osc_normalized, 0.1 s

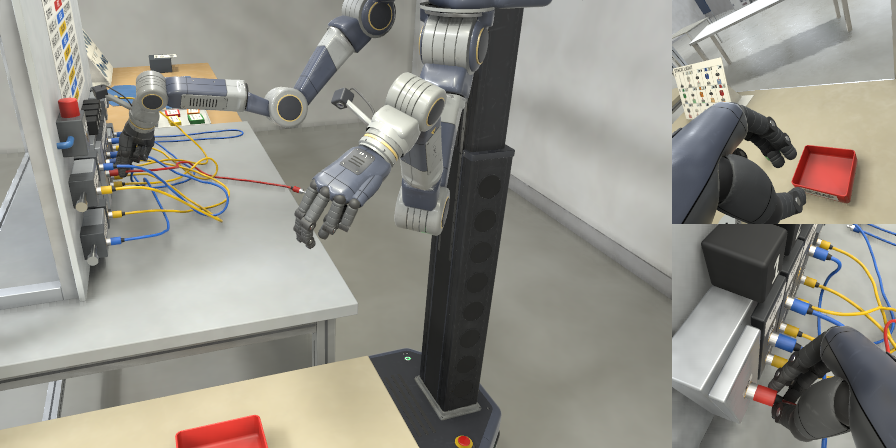R 697 -243 970, 40 17 -90, -2 -98 -19, 2, tips 10 38 124, 22 57 127, 3 51 124, -10 43 56, -22 42 51. L 413 453 1102, 32 -8 -94, -78 -60 -21, 27, tips 15 -26 124, 23 -68 125, 6 -68 126, -10 -41 66, -22 -39 60. Base. Camera 621 1170 1492, -28 -85 -45, -95 31 1

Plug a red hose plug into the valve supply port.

[0.000, 0.000, 0.000, 0.000, 0.000, 0.000, 1.00, -0.008, -0.090, 0.041, 0.012, 0.066, 0.022, 0.004, 0.058, 0.023, 0.000, -0.007, 0.019, 0.001, -0.009, 0.019, -0.002, 0.000, 0.001, 0.000, 0.000, 0.000, 0.43, 0.000, 0.000, 0.000, 0.000, 0.000, 0.000, 0.000, 0.000, 0.000, 0.000, 0.000, 0.000, 0.000, 0.000, 0.000, 0.000, 0.000, 0.000]
